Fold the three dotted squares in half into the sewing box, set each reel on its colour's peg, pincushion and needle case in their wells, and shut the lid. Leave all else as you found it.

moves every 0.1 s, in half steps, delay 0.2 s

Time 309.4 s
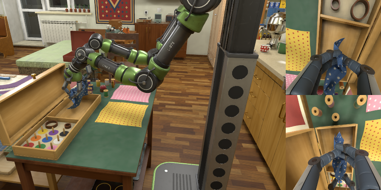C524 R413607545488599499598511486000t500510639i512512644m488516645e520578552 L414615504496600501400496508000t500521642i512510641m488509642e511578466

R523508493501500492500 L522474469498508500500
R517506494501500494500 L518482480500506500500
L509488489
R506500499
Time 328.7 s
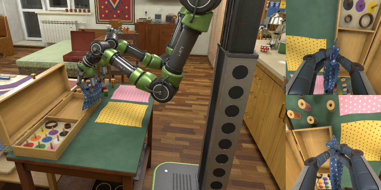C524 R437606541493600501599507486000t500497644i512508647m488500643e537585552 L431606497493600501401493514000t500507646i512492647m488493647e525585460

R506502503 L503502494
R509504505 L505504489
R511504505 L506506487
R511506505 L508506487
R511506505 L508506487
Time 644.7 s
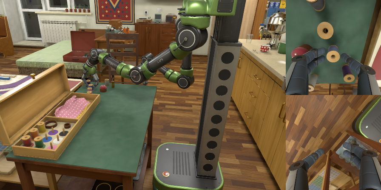C524 R499662672500600500557500418050t500466646i512532647m488533647e578633612 L410639598500600500403500523039t500528645i512473646m488472646e498599547

Lt500495500i500504500m500504500
Lt500495500i500504500m500504500
Lt500495500i500504500m500504500
Lt500495500i500504500m500504500
Lt500501500i500499500m500504500
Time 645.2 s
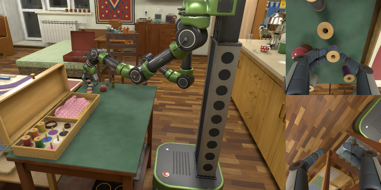C524 R499662672500600500557500418050t500466646i512532647m488533647e578633612 L410639598500600500403500523028t500522645i512477646m488477646e498599547

Lt500501500m500504500
Lm500504500
Lt500496499i500502500m500501500
Lt500492498i500505499m500502499
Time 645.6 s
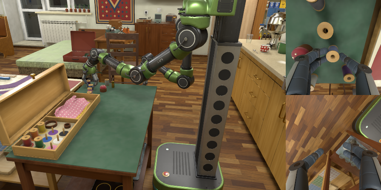C524 R499662672500600500557500418050t500466646i512532647m488533647e578633612 L410639598500600500403500523026t500522646i512477647m488480646e497599547

Lt500493498
Lm500503499
Lt500494498i500505498m500505498
Lt500493498i500506498m500506498
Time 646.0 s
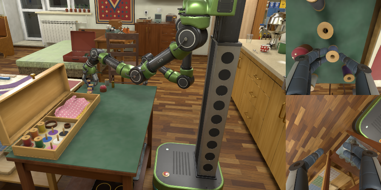C524 R499662672500600500557500418050t500466646i512532647m488533647e578633612 L410639598500600500403500523024t500520645i512478647m488480646e497599547

hold
hold
L502484498
L502470498
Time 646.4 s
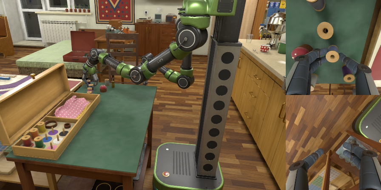C524 R499662672500600500557500418050t500466646i512532647m488533647e578633612 L410639598500600500403500523023t500520645i512478646m488481646e498599547

L502454498
L503446496
L503446496500502500500
L503450494
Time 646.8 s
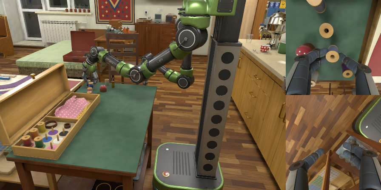C524 R499662672500600500557500418050t500466646i512532647m488533647e578633612 L410633598500600500403500523023t500520645i512478646m488481646e497598547

L504458487500500500500
L505466479500496500500
L506472465500494500500
L506476451500492500500
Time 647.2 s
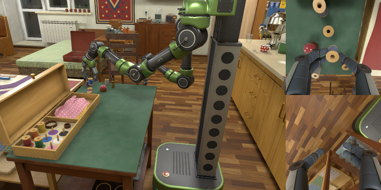C524 R499662672500600500557500418050t500466646i512532647m488533647e578633612 L410626597500600500403500523023t500520645i512478646m488481646e496597547

L507476432500490500500
L507478418500488500500
L508480406500484500500
L507480396500482500500
